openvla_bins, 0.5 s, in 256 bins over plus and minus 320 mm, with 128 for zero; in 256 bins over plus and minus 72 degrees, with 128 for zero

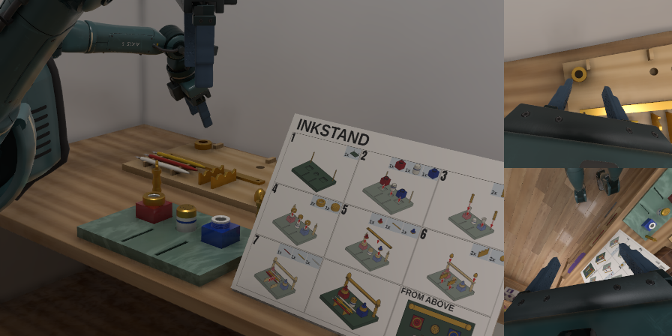R -67 -125 1034, -3 95 32, -17 -32 93, 110. L -119 -122 1941, 24 71 66, 50 50 -71, 56. Base. Camera 613, 3 -95 -32

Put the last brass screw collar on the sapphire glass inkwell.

128 128 128 128 128 128 255 128 122 144 119 107 99 129 128 128 128
